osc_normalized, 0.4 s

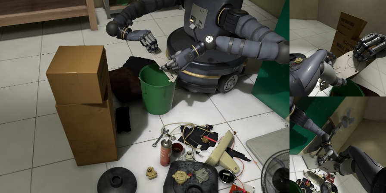R 527 155 461, -35 61 -71, -36 61 71, 0, tips 16 39 124, 21 52 124, 4 52 126, -13 53 121, -28 50 109. L 504 211 403, 41 -70 -58, -86 -50 0, 51, tips 15 0 125, 15 -89 125, 6 -45 63, -10 -43 56, -22 -42 51. Camera 1091 969 1064, -39 -63 -67, -84 54 -2

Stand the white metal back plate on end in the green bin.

[0.000, 0.000, 0.000, 0.000, 0.000, 0.000, 0.99, 0.000, 0.013, -0.006, 0.000, -0.007, -0.006, 0.000, -0.007, -0.006, 0.000, 0.000, 0.000, 0.000, -0.006, 0.000, 0.000, 0.000, 0.000, 0.000, 0.000, 0.000, -0.10, -0.003, 0.110, -0.002, -0.007, -0.100, 0.000, 0.000, 0.000, 0.000, 0.000, 0.000, 0.000, 0.000, 0.000, 0.000]
